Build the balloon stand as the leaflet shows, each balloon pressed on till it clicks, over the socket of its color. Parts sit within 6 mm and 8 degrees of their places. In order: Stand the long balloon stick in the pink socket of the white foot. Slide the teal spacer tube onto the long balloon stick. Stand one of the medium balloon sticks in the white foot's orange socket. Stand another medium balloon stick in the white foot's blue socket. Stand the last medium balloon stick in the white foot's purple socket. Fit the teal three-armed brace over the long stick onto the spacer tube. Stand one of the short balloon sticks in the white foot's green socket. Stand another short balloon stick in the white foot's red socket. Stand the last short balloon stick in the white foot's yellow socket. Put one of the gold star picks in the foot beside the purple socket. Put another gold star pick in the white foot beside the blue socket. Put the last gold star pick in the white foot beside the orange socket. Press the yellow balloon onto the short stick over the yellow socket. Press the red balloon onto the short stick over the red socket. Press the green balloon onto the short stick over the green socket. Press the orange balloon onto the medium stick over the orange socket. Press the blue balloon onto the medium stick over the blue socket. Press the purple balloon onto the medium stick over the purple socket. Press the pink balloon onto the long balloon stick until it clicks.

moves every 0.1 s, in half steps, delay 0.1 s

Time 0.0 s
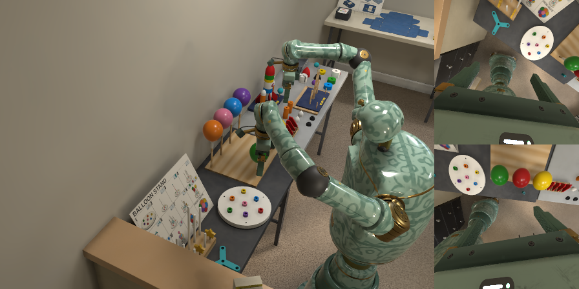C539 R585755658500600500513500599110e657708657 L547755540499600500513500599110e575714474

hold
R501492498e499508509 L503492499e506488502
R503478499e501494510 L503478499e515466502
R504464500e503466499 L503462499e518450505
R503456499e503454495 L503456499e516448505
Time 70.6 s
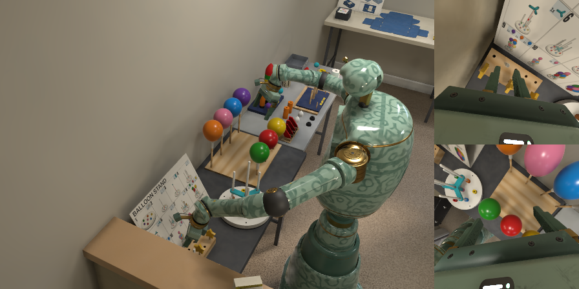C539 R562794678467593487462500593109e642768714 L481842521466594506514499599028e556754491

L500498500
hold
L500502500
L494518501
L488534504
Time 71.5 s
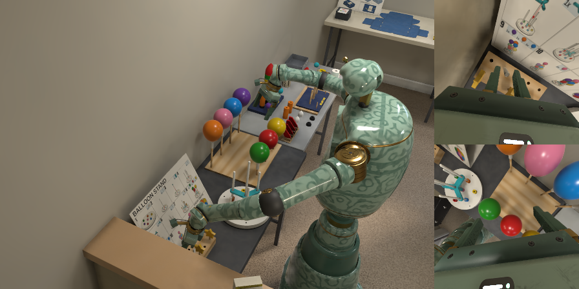C539 R562794678467593487462500593109e642768714 L477851521466594506514499599028e554761498

L494512501
L500504500498500499472
hold
hold
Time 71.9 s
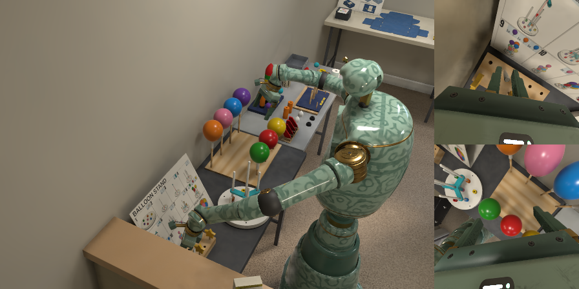C539 R562794678467593487462500593109e642768714 L476854522467594505514499599009e553765501

hold
L501494498
L501474498e499474487
L500450500
L502436501
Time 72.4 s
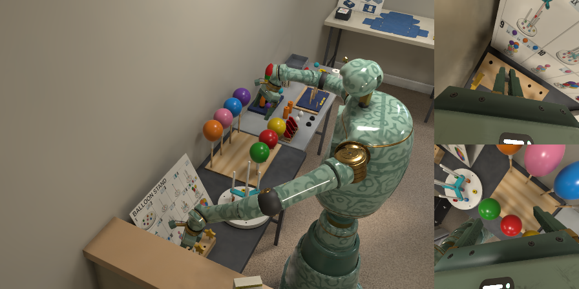C539 R562795678467593487462500593109e642768714 L476852522467594505514500599009e553763500

L504432500
L515432507
L524438518500502500500
L540446530500504500500
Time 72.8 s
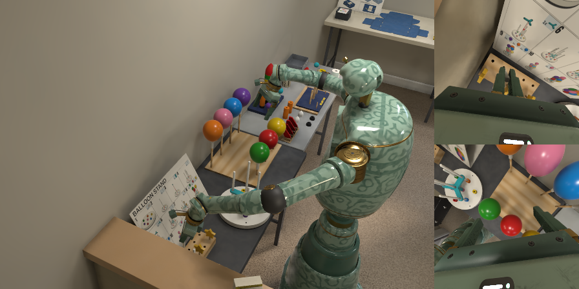C539 R562794678467593487462500593109e642768714 L477837522466594505514500599009e554752493

L557452541500504500500e514458471
L578462552501506498500e515462472
L596472558501506498500e517474473
L606486560501506498500e520494472
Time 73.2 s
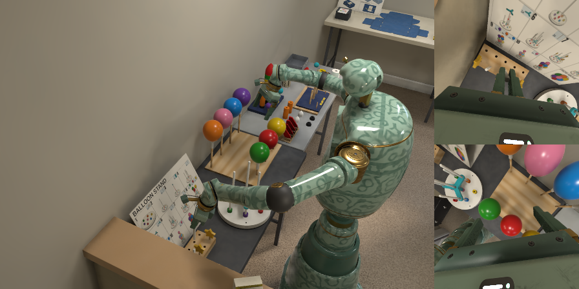C539 R562795678467593486462500593109e642768714 L489827531466594506517500599009e558743486

L608496561501508498500e515506481
Re498506499 L609504560e504506493
L610510563499506497500e494504506
L606516565499506497500e483508523
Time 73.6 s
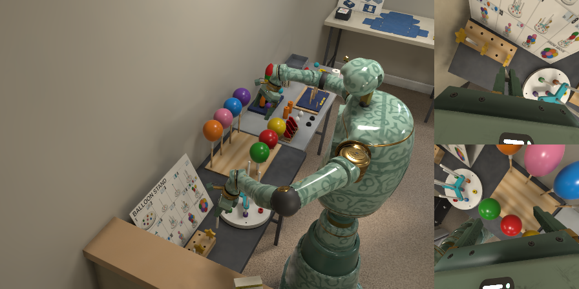C539 R562794678467593487462500593109e642768714 L513825544466594508521500598009e561743482

L605520567500506500500e475514539
L602524570500506500500e467518555
L598528574501506498500e462522571
L592532580501504498500
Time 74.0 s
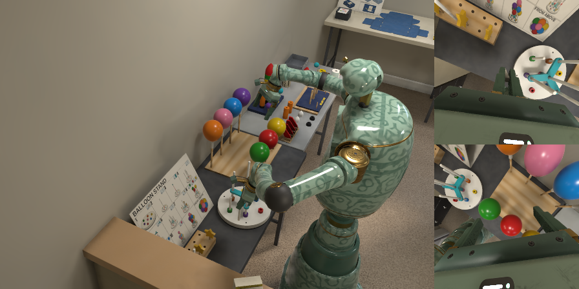C539 R562794678467593487462500593109e642768714 L536829559467594509526500597009e556745490

L584534584500504500500
L574536585500504500500
L562536582501504498500
L545528567e493530586
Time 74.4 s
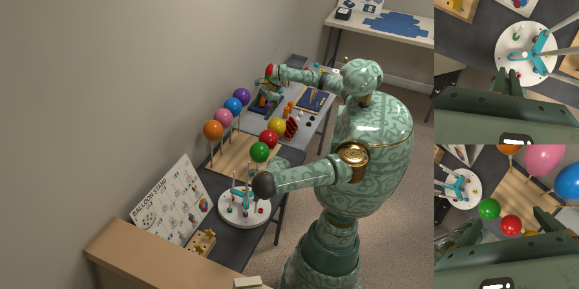C539 R562795678467593487462500593109e642768714 L554837577467594509529501596009e548754512

L528520546
L514510523
L503502507
hold
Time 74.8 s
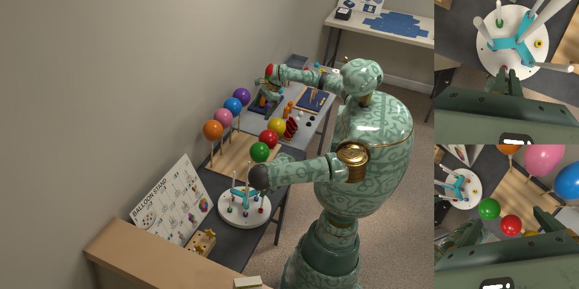C539 R562795679467593487462500593109e642768714 L561842588468594510530500595009e547759526

hold
L499508497499502502500
L498518496
L498522499
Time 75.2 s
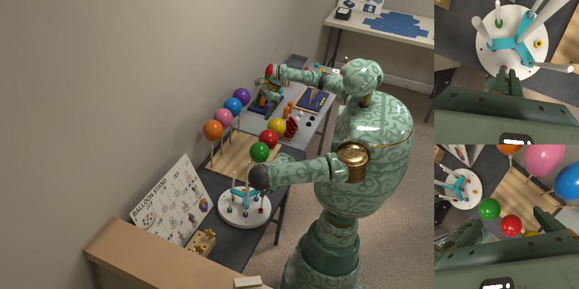C539 R562794678467593487462500593109e642768714 L561843588468594510531500595009e547760526

L498518499502500501500
L501510498
hold
hold
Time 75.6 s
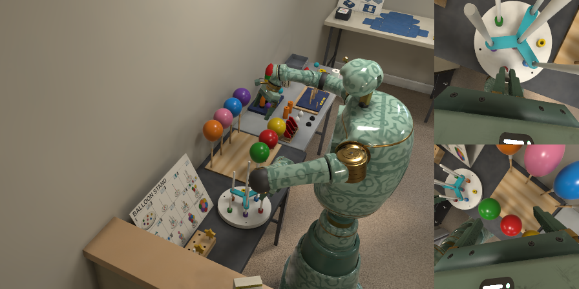C539 R562794678467593487462500593109e642768714 L561847588467594511531500595009e548763526

hold
L500518500
L500534500
L500534500
L500526500
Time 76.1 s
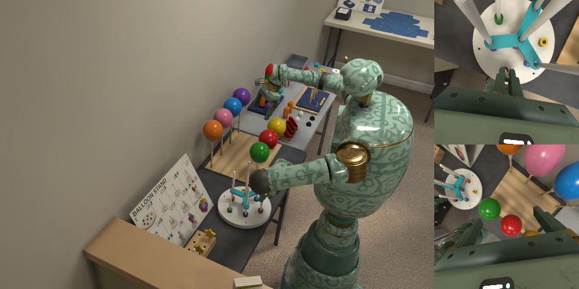C539 R562794678467593487462500593109e642768714 L561851588467594510531500595009e549765526

L501514498
L501502498500500500513
hold
L500500500
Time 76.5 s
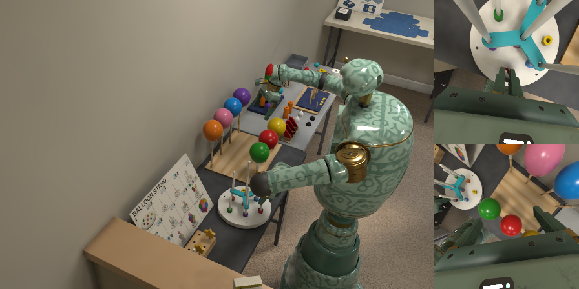C539 R562794678467593487462500593109e642768714 L561854588467594511531500595020e549768526

hold
L503494499
L509474496
L516454494e491470499
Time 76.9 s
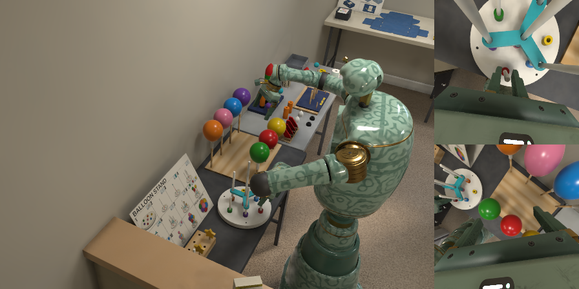C539 R562794678467593487462500593109e642768714 L561854588467594510531500595022e549768526

L515450491
L509456486498498499500
L489464472499492497500
L470472455499488497503
